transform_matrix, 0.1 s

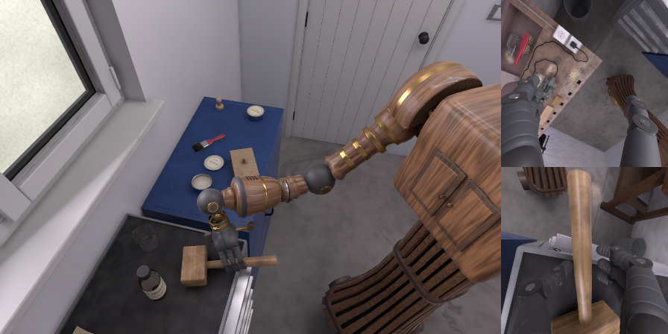R 630 -160 1000, -16 45 -88, 20 89 42, 37, tips 0 -27 145, 23 26 146, 0 28 146, -23 25 146. L 510 687 1455, 0 0 -100, 0 -100 0, 126, tips 0 76 145, 23 -74 147, 0 -74 147, -23 -74 147. Camera 704 226 1925, -20 -61 -76, -95 32 -1
right matrix: -0.967 0.198 -0.159 0.630 0.107 0.886 0.450 -0.160 0.230 0.419 -0.879 1.000; gripper: 0.037; thumb: 0.000 -0.027 0.145; index: 0.023 0.026 0.146; middle: 0.000 0.028 0.146; ring: -0.023 0.025 0.146
left matrix: 1.000 0.000 -0.001 0.510 0.000 -1.000 0.000 0.687 -0.001 0.000 -1.000 1.455; gripper: 0.126; thumb: 0.000 0.076 0.145; index: 0.023 -0.074 0.147; middle: 0.000 -0.074 0.147; ring: -0.023 -0.074 0.147

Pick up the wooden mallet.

right matrix: -0.978 0.196 -0.067 0.611 0.154 0.903 0.402 -0.157 0.139 0.383 -0.913 1.009; gripper: 0.056; thumb: 0.000 -0.039 0.144; index: 0.023 0.033 0.146; middle: 0.000 0.034 0.146; ring: -0.023 0.033 0.146
left matrix: 1.000 0.000 0.000 0.509 0.000 -1.000 0.000 0.688 0.000 0.000 -1.000 1.455
